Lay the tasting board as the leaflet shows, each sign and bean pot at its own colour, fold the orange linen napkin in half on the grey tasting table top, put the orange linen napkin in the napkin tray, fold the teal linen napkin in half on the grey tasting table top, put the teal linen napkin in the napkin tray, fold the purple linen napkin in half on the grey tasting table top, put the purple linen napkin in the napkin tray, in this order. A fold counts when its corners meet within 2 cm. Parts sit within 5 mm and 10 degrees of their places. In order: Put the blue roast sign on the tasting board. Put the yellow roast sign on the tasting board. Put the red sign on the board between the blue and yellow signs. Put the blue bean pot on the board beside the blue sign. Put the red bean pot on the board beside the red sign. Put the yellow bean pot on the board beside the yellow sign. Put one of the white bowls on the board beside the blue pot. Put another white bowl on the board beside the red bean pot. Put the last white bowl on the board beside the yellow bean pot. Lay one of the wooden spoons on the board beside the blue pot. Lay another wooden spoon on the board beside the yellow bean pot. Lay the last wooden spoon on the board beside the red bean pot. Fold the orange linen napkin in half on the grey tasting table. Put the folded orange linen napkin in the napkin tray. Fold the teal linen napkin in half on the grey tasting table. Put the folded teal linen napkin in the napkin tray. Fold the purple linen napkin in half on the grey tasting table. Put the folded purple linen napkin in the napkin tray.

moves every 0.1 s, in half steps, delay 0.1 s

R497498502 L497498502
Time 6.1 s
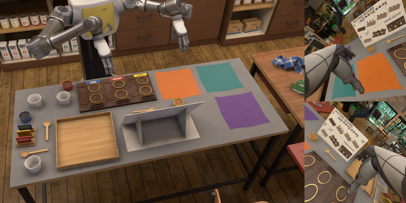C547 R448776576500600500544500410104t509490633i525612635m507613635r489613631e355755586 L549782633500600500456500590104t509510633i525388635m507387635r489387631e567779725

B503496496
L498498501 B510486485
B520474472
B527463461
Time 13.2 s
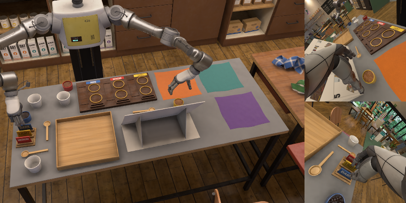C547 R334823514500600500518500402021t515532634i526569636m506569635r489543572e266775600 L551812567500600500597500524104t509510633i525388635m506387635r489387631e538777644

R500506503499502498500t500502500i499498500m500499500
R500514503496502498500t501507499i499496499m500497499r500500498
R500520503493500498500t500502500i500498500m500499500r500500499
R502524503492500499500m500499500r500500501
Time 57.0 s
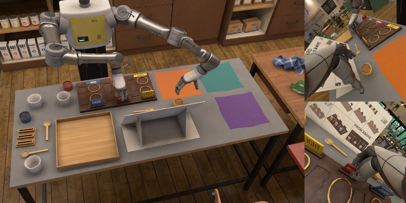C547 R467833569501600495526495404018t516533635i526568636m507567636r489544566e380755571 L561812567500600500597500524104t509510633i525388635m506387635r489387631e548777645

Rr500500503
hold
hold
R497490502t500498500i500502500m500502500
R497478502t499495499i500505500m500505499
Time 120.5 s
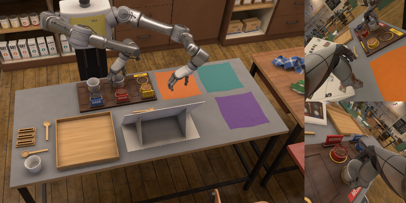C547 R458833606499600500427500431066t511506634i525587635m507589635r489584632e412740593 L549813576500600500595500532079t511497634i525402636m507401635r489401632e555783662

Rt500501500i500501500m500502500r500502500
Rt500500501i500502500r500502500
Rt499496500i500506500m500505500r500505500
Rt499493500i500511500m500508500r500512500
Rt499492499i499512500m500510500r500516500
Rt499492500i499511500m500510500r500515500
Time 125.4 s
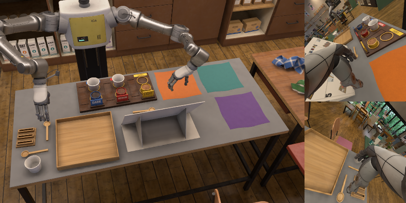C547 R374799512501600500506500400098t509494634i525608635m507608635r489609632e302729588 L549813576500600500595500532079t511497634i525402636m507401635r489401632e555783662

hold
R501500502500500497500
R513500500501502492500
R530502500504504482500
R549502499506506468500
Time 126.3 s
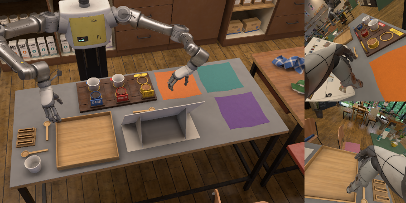C547 R392799511537593507498509400098t509494634i525608635m507608635r489609632e303735584 L549813576500600500595500532079t511497634i525402636m507401635r489401632e555783662

R583462471523532413500
R569446456529538404500
R545434437533546396500
R511428417537554388500
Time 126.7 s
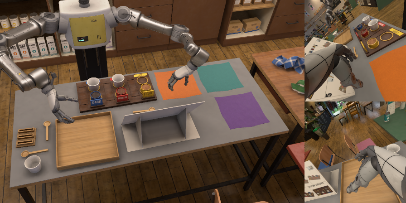C547 R411789504586551506487534407098t509494634i525608635m507608635r489609632e304747580 L549813576500600500595500532079t511497634i525402636m507401635r489401632e555783662

R467430395542562382500
R409442374544568375500
R345468361546576371500
R280508362550586363500
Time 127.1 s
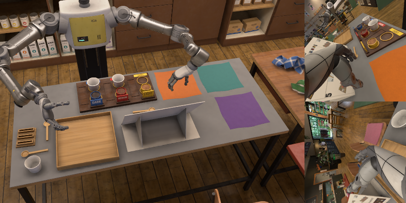C547 R401772478591475467494571430098t509494634i525608635m507608635r489609632e302767579 L549813576500600500595500532079t511497634i525402636m507401635r489401632e555783663

R245540381559590344500
R273548419565574325500
R355528458560548316500
R425502476553532313500e540552490
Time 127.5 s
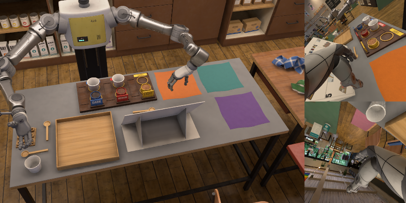C547 R352777453502447415554572457098t509494634i525608635m507608635r489609632e299790583 L549813576500600500595500532079t511497634i525402636m507401635r489401632e555783663

R453486477549530317500e552524476
R457486472547536321500e561502468
R459496471550542326500e567484460
R480508480554544335500e569468456
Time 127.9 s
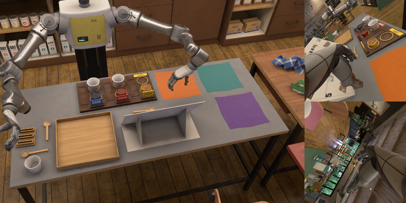C547 R338779447453520414585484450098t509494634i525608635m507608635r489609632e307796581 L549813576500600500595500532079t511497634i525402636m507401635r489401632e555783663

R515516494560542343500e572460459
R554516509563538354500e570454460
R588518522570534369500e571448468
R613536531574528398500e577444466
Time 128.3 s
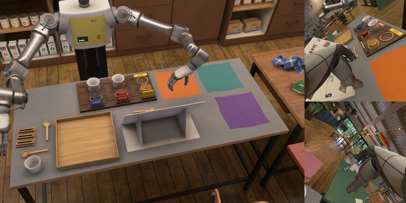C547 R343785446489583445530450419098t509494634i525608635m507608635r489609632e320789573 L549813576500600500595500532079t511497634i525402636m507401635r489401632e555783662

R604558533565518450500e571446472
R561568525546510498500e560454480
R519558516528504521500e549464489
R498546514519502526500e541474492
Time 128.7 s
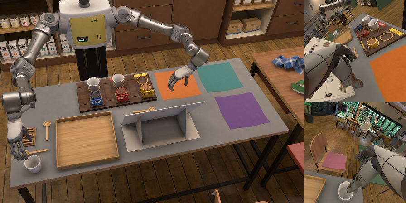C547 R364799454520597488499488401098t509494634i525608635m507608635r489609632e332779568 L549813576500600500595500532079t511497634i525402636m507401635r489401632e555783663

R492536513514502522500e533476491
R488526511510502520500
R487518510508502517500
R492510509506502511500
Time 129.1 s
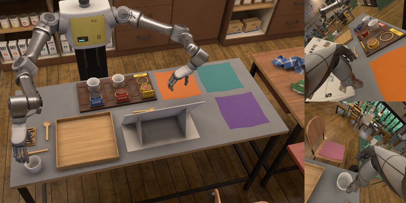C547 R362807456504600498499498400098t509494634i525608635m507608635r489609632e337775567 L549813576500600500595500532079t511497634i525402636m507401635r489401632e555783663

R495506506505502506500
hold
R496498505
hold
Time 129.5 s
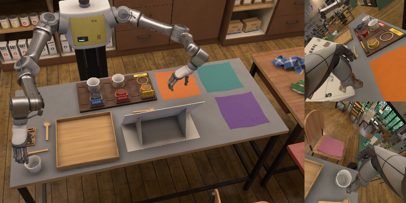C547 R361808456500600501498501400098t509494634i525608635m507608635r489609632e340774567 L549813576500600500595500532079t511497634i525402636m507401635r489401632e555783663

hold
hold
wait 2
R499498508
hold
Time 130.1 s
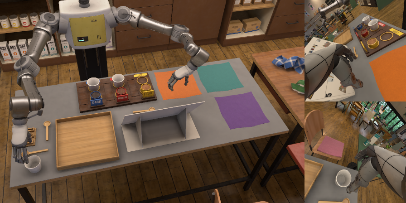C547 R361808456500600500498500400098t509494634i525608635m507608635r489609632e340774567 L549813576500600500595500532079t511497634i525402636m507401635r489401632e555783663

hold
R498502504
R498508504
R498516504
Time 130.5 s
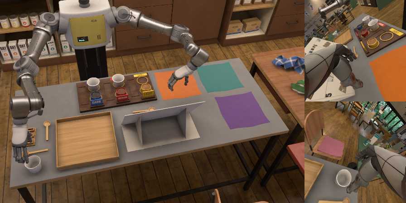C547 R361808457500600500498500400098t509494634i525608635m507608635r489609632e339775567 L549813576500600500595500532079t511497634i525402636m507401635r489401632e555783663

R496530505e501510502
R496542505
R495546504
R500548503
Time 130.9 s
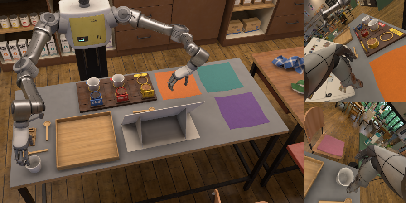C547 R361814457500600500498500400098t509494634i525608635m507608635r489609632e338777567 L549813576500600500595500532079t511497634i525402636m507401635r489401632e555783663

R499550506
R498548504498500501500
R496546505
R498542504
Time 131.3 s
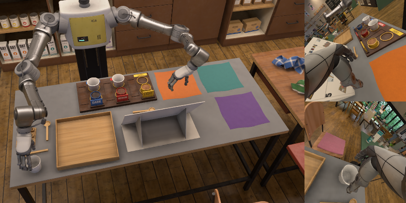C547 R361826457499600500498500400098t509494634i525608635m507608635r489609632e338783568 L549813576500600500595500532079t511497634i525402636m507401635r489401632e555783663

R499536506
R498528504
R498522504
R498522504
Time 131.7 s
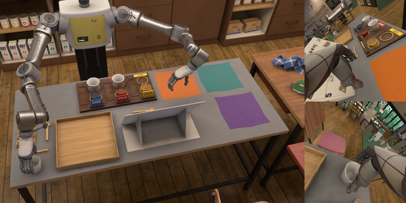C547 R361833457500600500498500400098t509494634i525608635m507608635r489609632e339787569 L549813576500600500595500532079t511497634i525402636m507401635r489401632e555783663

R499522506
R499518506
hold
hold
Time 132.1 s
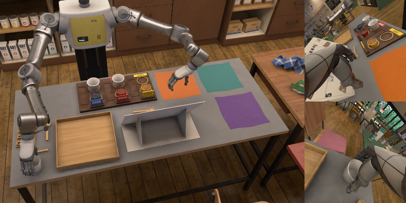C547 R361838457499600500498500400098t509494634i525608635m507608635r489609632e340789569 L549813576500600500595500532079t511497634i525402636m507401635r489401632e555783663

R496498505
hold
Rt500502500i500498500m500498500r500499500
Rt501505500i500495500m500495500r500496500
Rt501505500i500495500m500495500
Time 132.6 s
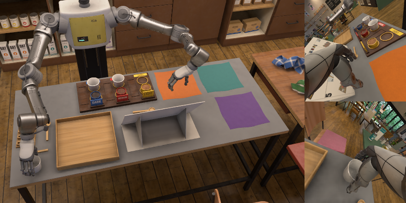C547 R361838457499600500498500400097t509494634i525608635m507608635r489609632e340789569 L549813576500600500595500532079t511497634i525402636m507401635r489401632e555783663

Rt501505500i500495500m500495500r500496500
Rt501505500i500495500m500495500r500496500
Rt501505500i500495500m500495500r500496500
Rt501505500i500495500m500495500r500496500
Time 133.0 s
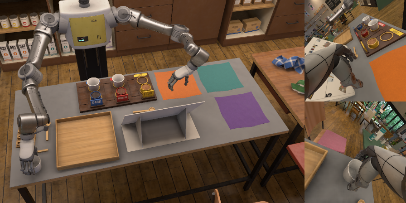C547 R361838457499600500498500400085t510501634i525601635m507602635r489604632e340789569 L549813576500600500595500532079t511497634i525402636m507401635r489401632e555783663

Rt501505500i500495500m500495500r500496500
Rt501505500i500495500m500495500r500496500
Rt501505500i500495500m500495500r500496500
Rt500500501i500495500m500495500r500496500
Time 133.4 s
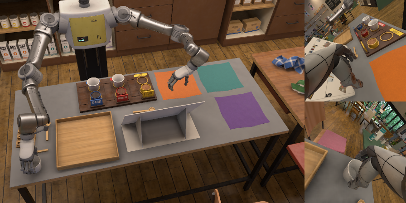C547 R361838457499600500498500400070t512508634i524594635m507595635r489598632e340789569 L549813576500600500595500532079t511497634i525402636m507401635r489401632e555783663

Rt500499500i500495500m500495500r499496500
Ri500495500m500499500r499496500
Rt500499500i500495500m500501500r500495500
R499498506t500504500i500498500m500499500r500494500
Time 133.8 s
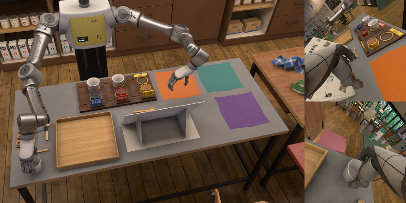C547 R361838457499600500498500400066t511507634i525588635m507590635r488593632e340789569 L549813576500600500595500532079t511497634i525402636m507401635r489401632e555783663

Rt501513500i500494500m500496500r500493500
Rt501522499i499490499m500493499
Rt501524498i499487498m500493499r500497500
Rt501524497i499486498m500491498r500496499
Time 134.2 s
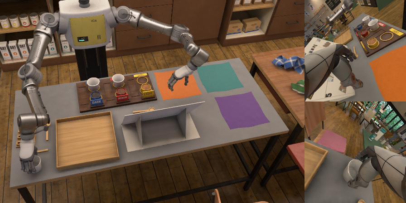C547 R361838457499600500498500400062t512510634i525586636m507590635r488586632e340789569 L549813576500600500595500532079t511497634i525402636m507401635r489401632e555783663

Rt501524497i499486498
Rt501524497
Rt501524497
Rt501524497
R498496504t501524497
R499488506t501524497
R499478508t501524497
R497464510t501524497
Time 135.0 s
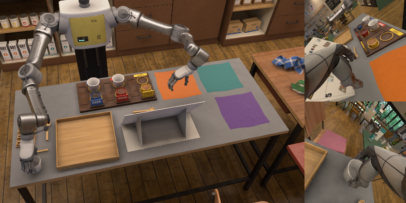C547 R361838457500600500498500400061t512510634i525586635m507589635r488585631e340789569 L549813576500600500595500532079t511497634i525402636m507401635r489401632e555783663

R499452508t501524497r501497500
R500434510t500524497m500492499
R504424515t500524497
R511422524499496498500t500524497
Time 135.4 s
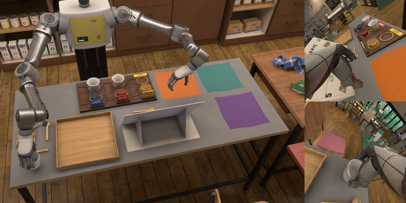C547 R361828458499600500498500400061t512510634i525586635m507589635r489585631e337786569 L549813576500600500595500532079t511497634i525402636m507401635r489401632e555783663

R522428536500492500500t500524497e468476504
R537442553502488499500t500524497e465488506
R550458565502484499500t500524497
R559478573502480499500t500524497
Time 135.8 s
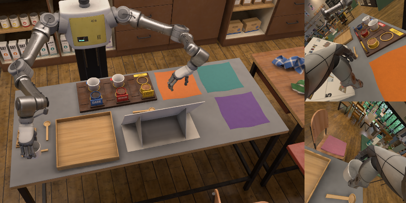C547 R366814465500600499503499400061t512510634i525586635m507589635r489585631e328783570 L549813576500600500595500532079t511497634i525402636m507401635r489401632e555783663

R564490577502478499500t500524497
R567498580502478499500t500524497
R567498580503476500500t500524497
R567498580504476499500t500524497
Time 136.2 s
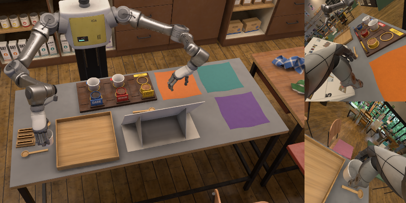C547 R379811480500600498517498402061t512510634i525586635m507589635r489585631e321787573 L549813576500600500595500532079t511497634i525402636m507401635r489401632e555783663

R567498580503478498500t500524497e497510502
R567500580502478499500t500524497
R567500580502476499500t500524497
R570498580503476498500t500524497
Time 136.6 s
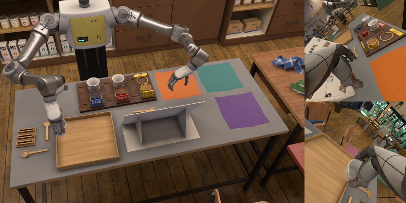C547 R393811497500600499533499406061t512510634i525586635m507589635r489585631e318790574 L549813576500600500595500532079t511497634i525402636m507401635r489401632e555783662

R570498580504478499500t500524497
R568498579503478500500t500524497
R567498580502476499500t500524497
R568498582502476499500t500524497
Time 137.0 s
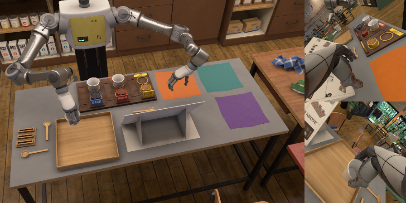C547 R406811512500600499546499411061t512510634i525586635m507589635r489585631e321793574 L549813576500600500595500532079t511497634i525402636m507401635r489401632e555783662

R567498580502478499500t500524497
R567498577502478499500t500524497
R567498577502478499500t500524497
R566498578502478499500t500524497
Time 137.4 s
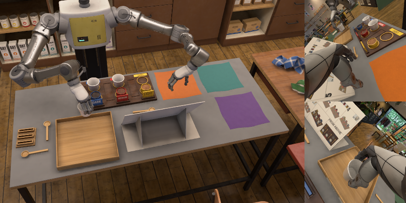C547 R422810530500600499562499421061t512510634i525586635m507589635r489585631e327796573 L549813576500600500595500532079t511497634i525402636m507401635r489401632e555783662

R563498578500478500500t500524497e541500492
R563498578500480500500t500524497
R564496577502480499500t500524497
R563498575502480499500t500524497
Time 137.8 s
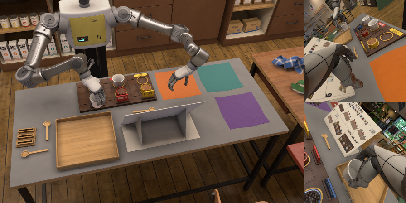C547 R434810545500600499572499431061t512510634i525586635m507589635r489585631e336796571 L549813576500600500595500532079t511497634i525402636m507401635r489401632e555782662

R563498575500480500500t500524497
R562498576500480500500t500524497
R562498576502480499500t500524497
R560498575502480499500t500524497
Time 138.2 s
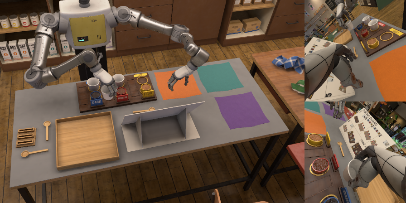C547 R450811563500600500582500443061t512510634i525586635m507589635r489585631e348797570 L549813576500600500595500532079t511497634i525402636m507401635r489401632e555783662

R560500575502480499500t500524497
R559500573500482500500t500524497
R560498575500482500500t500524497
R560498575502482499500t500524497
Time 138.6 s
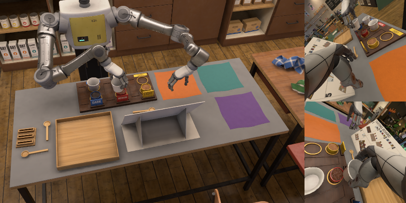C547 R463811578500600500590500456061t512510634i525586635m507589635r489585631e361797571 L549813576500600500595500532079t511497634i525402636m507401635r489401632e555783662

R559498573500482497500t500524497
R559500573499482498500t500524497
R560500575500480500500t500524497e565488514
R560498575502480499500t500524497e560462508
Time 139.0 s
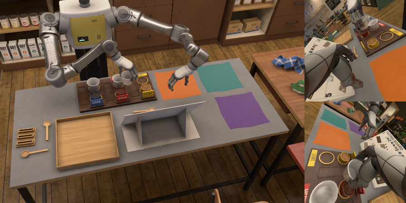C547 R476812594500600500595500468061t512510634i525586635m507589635r489585631e375796574 L549813576500600500595500532079t511497634i525402636m507401635r489401632e555783662

R559498573500482497500t499524497e556462508
R557502570500482497500t499524497
R553508568502484499500t499524497
R543520555500486500500t499524497
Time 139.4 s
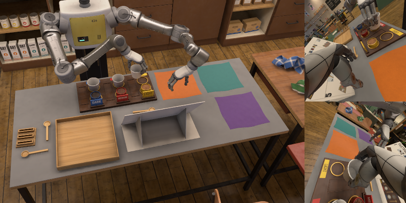C547 R488812608500600500598500480061t512510634i525586635m507589635r489585631e388790577 L549813576500600500595500532079t511497634i525402636m507401635r489401632e555783662

R530534540499490498500t499524497
R515540521t499524497
R503542508500498497500t499524497
R497540502t499524497
